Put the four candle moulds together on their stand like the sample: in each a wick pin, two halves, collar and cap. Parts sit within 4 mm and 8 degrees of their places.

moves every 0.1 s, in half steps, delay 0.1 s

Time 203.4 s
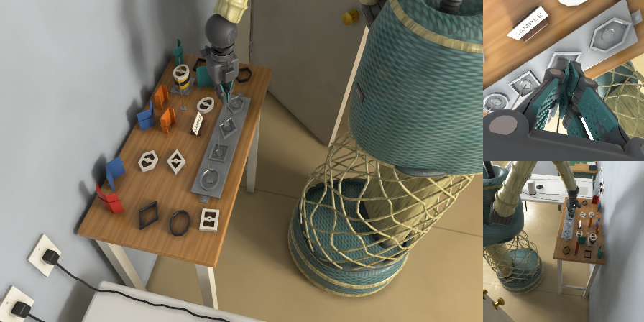C554 R491710462500600500588500548001e541553510

R504508496
R508514494
R508516494
R503512497
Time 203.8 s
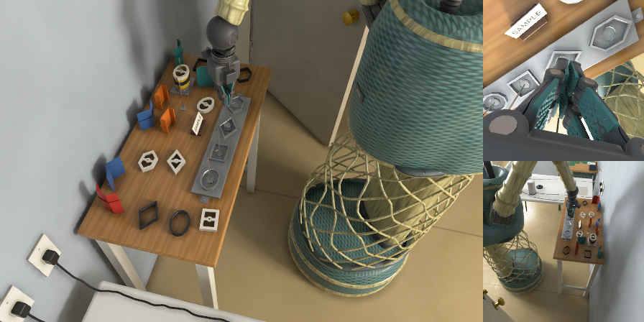C554 R492711462500600500587500548001e540554508

R500510500
R499508501
R500508500
hold
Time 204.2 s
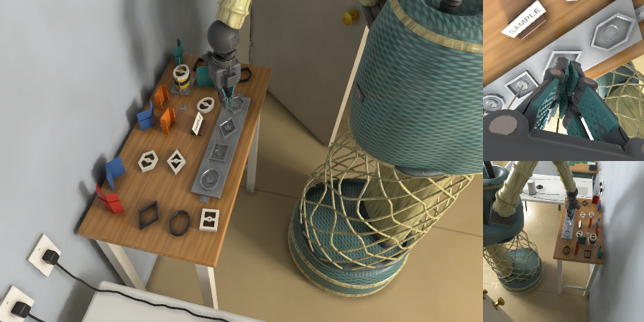C554 R492714462500600500588500548001e539555506

R501502499
hold
hold
R500502500500500500510
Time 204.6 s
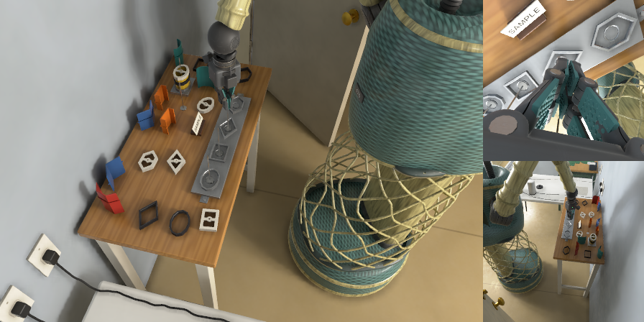C554 R492714462500600500588500548001e539555506

R500502500500500500509
hold
hold
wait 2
R500488500
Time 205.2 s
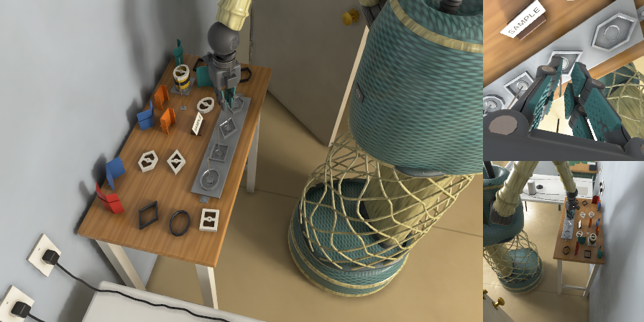C554 R492715462500600500588500548015e539555506

R500474500
R500458500e525484528
R499452501e528484534
R486466508e514492531
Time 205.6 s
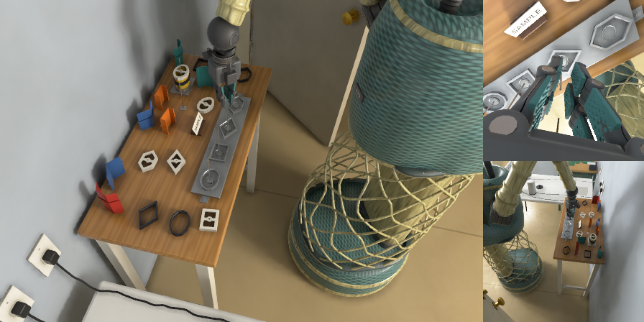C554 R492710462500600500588500548015e542553509

R472484517e497502525
R452498528e482514530
R434502541500500500515e470522535
R418504554e462528544
